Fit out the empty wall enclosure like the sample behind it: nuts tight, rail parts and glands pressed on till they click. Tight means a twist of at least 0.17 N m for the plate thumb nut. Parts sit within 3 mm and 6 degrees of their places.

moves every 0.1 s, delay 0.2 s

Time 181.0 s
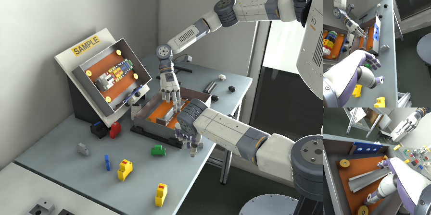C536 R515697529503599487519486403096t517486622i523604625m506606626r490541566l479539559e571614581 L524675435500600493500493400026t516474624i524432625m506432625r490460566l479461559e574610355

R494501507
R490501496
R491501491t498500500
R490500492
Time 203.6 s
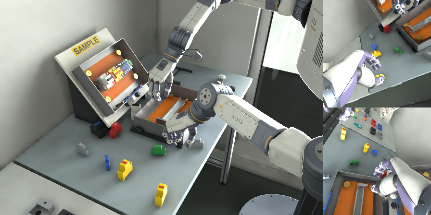C536 R500664496500600501425501434027t515526624i524567625m507567625r490540566l478539559e562588577 L515663431507600497591493460026t516474624i524432625m506432625r490460566l479461559e577607351

R500500499
L500500501 B500500498
L500500501 B500500490
B500500478
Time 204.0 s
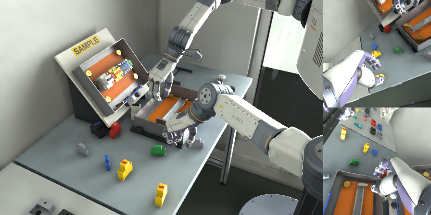C536 R500664496500600501425501434027t515526624i524567625m507567625r490540566l478539559e562588577 L515663431507600497591493460026t516474624i524432625m506432625r490460566l479461559e576607351

B500500466
B500500454
B500500444
R500500501 B500500435
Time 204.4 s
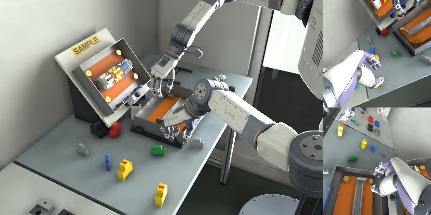C536 R502664505500600501421501439027t515526624i524567625m507567625r490540566l478539559e569588582 L513663439506600497589493455026t516474624i524432625m506432625r490460566l479461559e569607355

B500500430
B500500426
B500500425
B500500427
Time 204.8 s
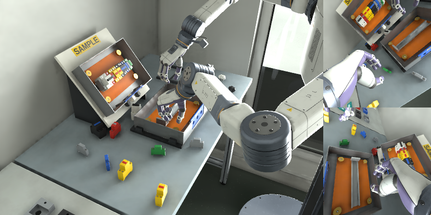C536 R512664533500600500411500455027t515526624i524567625m507567625r490540566l478539559e592588595 L509663465506600496579493439026t516474624i524432625m506432625r490460566l479461559e549607372

B500500430
B500500436
B501500443
B500500453
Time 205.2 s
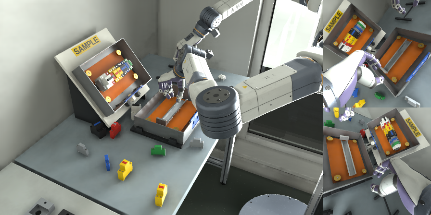C536 R530664562500600500403500476027t515526624i524567625m507567625r490540566l478539559e621588604 L512663497505600494563493423026t516474624i524432625m506432625r490460566l479461559e530607397

B499500464
B500500476
B501500490
hold
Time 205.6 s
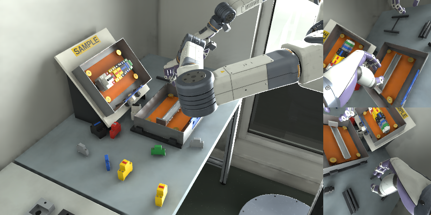C536 R546664579500600500400500492027t515526624i524567625m507567625r490540566l478539559e644588607 L518663518504600494550493414026t516474624i524432625m506432625r490460566l479461559e520607417

hold
hold
hold
hold
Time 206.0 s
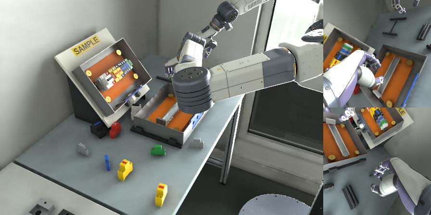C536 R546664580501600500400501493027t515526624i524567625m507567625r490540566l478539559e644588607 L518663519504600494549493413026t516474624i524432625m506432625r490460566l479461559e520607418

hold
hold
hold
R500500500
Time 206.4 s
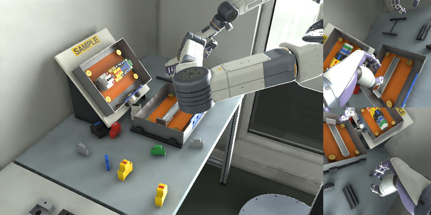C536 R546664580501600500400501493027t515526624i524567625m507567625r490540566l478539559e644588607 L518663519503600494549493413026t516474624i524432625m506432625r490460566l479461559e520607418

hold
R500500500 Lt499501500i500499500
Lt499507501i499491502m500506496
Lt499520502i497478502m499520481
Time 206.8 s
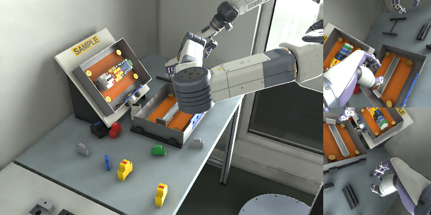C536 R546664580501600500400501493027t515526624i524567625m507567625r490540566l478539559e644588607 L518663519503600494549493413026t516474624i524432625m506432625r490460566l479461559e520607418

Lt500528500i495472500m499523464
Lt501530497i495473496m500514462
Li494484496
Lt500510498m501501489
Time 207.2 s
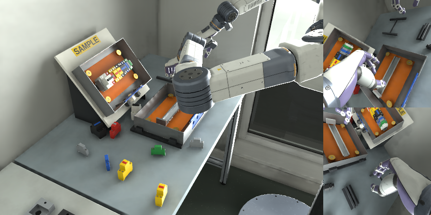C536 R546664580501600500400501493027t515526624i524567625m507567625r490540566l478539559e644588607 L518663519504600494549493413046t515492626i521410627m505453603r490460566l479461559e520607418

Lm501501494
Lm501500495
Lm500499497
hold
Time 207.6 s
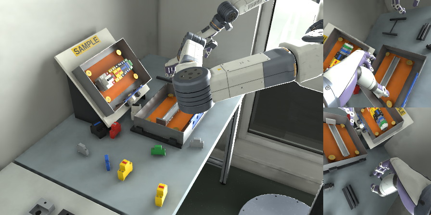C536 R546664580501600500400501493027t515526624i524567625m507567625r490540566l478539559e644588607 L518663519504600494549493413071t515512623i515395623m506457577r490460566l479461559e520607418

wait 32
L499500500500499500500t500499500i500502501
L495501500501492499500t500489501i500518502
L491503500502485499500t500487501
L489504500502482499500t500486501i500512500
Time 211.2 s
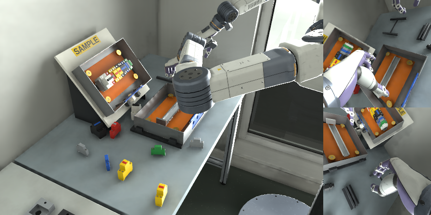C536 R546664580501600500400501493027t515526624i524567625m507567625r490540566l478539559e644588607 L518663519504600494551493414069t515511623i515396624m506456574r490460566l479461559e520607418

L488504500502481499500t500487500i500510500
L488504500502481499500t500487500i500512500
L489503500503481499500t500488500i500510500
L489503500503481499500t500496500
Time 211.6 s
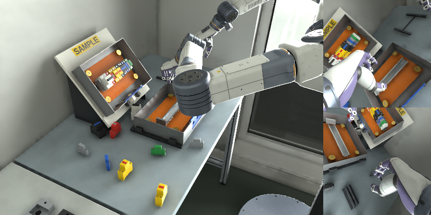C536 R546664580501600500400501493027t515526624i524567625m507567625r490540566l478539559e644588607 L513665519507600498572494430041t515492624i515417626m506456574r490460566l479461559e520610419

L489504500502481499500t500498500i500502500
L489504500502481500500t500498500e500504509
L489504501503481500500t500496500e500504509
L489503501503482500500t500496499i500506499m500500499e500504509
